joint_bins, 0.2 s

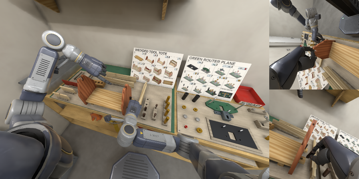R joints -4 30 -80 105 -37 -100 89, 408 82 112, 50 14 -85, 86 -20 47, 0, tips 15 36 124, 18 55 126, 7 45 63, -10 43 56, -22 41 51. L joints 60 75 -51 89 107 -100 -99, 478 248 288, 54 -18 -82, 49 86 12, 0, tips 33 -78 94, 29 -110 122, 5 -40 64, -9 -37 59, -22 -37 55. Torso joints 626. Base. Head 9 49. Camera 111 14 624, 65 10 -75, 15 -99 0

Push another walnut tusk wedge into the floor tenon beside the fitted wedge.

110 131 138 116 124 119 141 0 128 128 128 128 128 128 128 128 128 128 128 128 128 128 128 128 128 128 128 128 128 128 0 128 128 128 128 128 128 128 128 128 128 128 128 128 128 128 128 128 128 128 128 128
